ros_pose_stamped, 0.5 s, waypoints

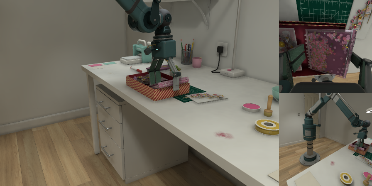R 652 791 35, 7 -8 -99, 70 -70 11, 157. Camera 850 -271 379, -28 90 -33, 96 28 -2
pose: {position: {x: 0.6518, y: 0.7907, z: 0.0353}, orientation: {x: 0.922, y: 0.383, z: 0.017, w: 0.051}}
gripper: {position: 0.1567}

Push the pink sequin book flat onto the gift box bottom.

pose: {position: {x: 0.6511, y: 0.7905, z: 0.0581}, orientation: {x: 0.918, y: 0.381, z: -0.040, w: -0.099}}
